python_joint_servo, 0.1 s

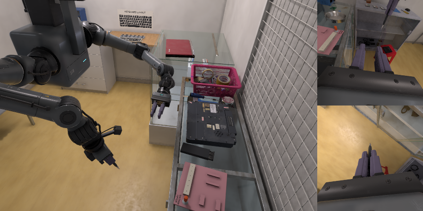R joints -1 116 -17 124 -43 18 -99, 380 -416 1129, 19 26 -95, 73 -68 -4, 9. L joints 64 23 -75 81 -38 28 -131, 510 -123 1132, -14 -94 -31, -99 14 1, 26. Torso joints 545. Base. Camera 626 -865 1758, -11 79 -60, 99 15 2
right.servo_j([-0.011, 2.021, -0.299, 2.161, -0.748, 0.309, -1.722])
right.gripper.move(0.009)
left.servo_j([1.114, 0.403, -1.310, 1.422, -0.667, 0.483, -2.279])
left.gripper.move(0.026)
torso.move(0.545)
base.move(0.000, 0.000, 0.000)

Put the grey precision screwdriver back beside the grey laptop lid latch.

right.servo_j([-0.205, 2.013, -0.102, 2.115, -0.711, 0.333, -1.817])
right.gripper.move(0.000)
left.servo_j([1.127, 0.350, -1.327, 1.360, -0.667, 0.520, -2.303])
